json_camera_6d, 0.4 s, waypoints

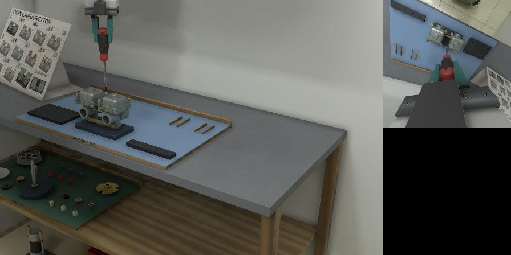R -269 -274 1644, -2 92 40, -100 -2 -1, 31. Base. Camera 705, 2 -92 -39
{"arm": {"position": [-0.269, -0.274, 1.644], "rotation": [-0.004, 0.395, -0.919, -1.000, -0.023, -0.005], "gripper": 0.031}, "base": [0.000, 0.000, 0.000]}

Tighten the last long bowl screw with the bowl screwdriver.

{"arm": {"position": [-0.269, -0.274, 1.644], "rotation": [0.807, 0.252, -0.534, -0.590, 0.306, -0.747], "gripper": 0.022}, "base": [0.000, 0.000, 0.000]}
